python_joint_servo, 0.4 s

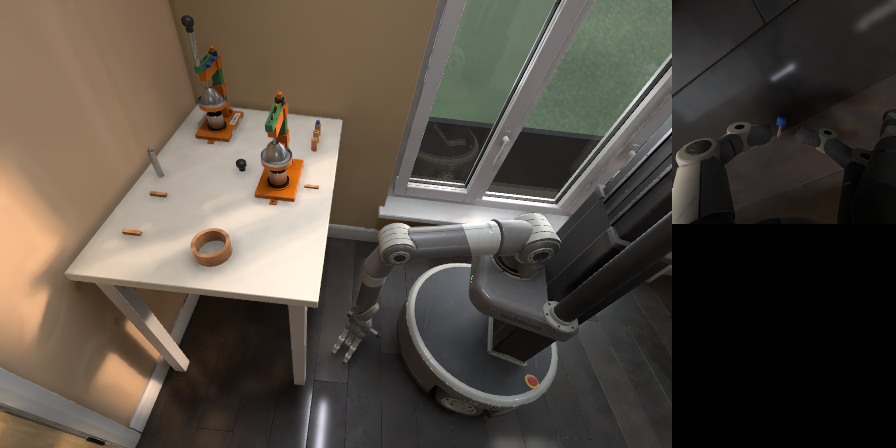R joints -21 91 -1 89 -47 -2 -3, 456 151 43, 0 1 -100, 31 95 1, 29, tips 0 -27 158, 30 124 157, 0 25 160, -30 125 157. Torso joints 375. Base. Camera 434 767 1426, 18 -65 -74, -93 -35 8
arm.servo_j([-0.373, 1.593, -0.011, 1.558, -0.818, -0.028, -0.049])
arm.gripper.move(0.029)
arm.move_thumb(0.000, -0.027, 0.158)
arm.move_index(0.030, 0.124, 0.157)
arm.move_middle(0.000, 0.025, 0.160)
arm.move_ring(-0.030, 0.125, 0.157)
torso.move(0.375)
base.move(0.000, 0.000, 0.000)

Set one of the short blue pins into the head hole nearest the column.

arm.servo_j([-0.345, 1.640, -0.004, 1.510, -0.757, -0.046, 0.004])
arm.gripper.move(0.028)
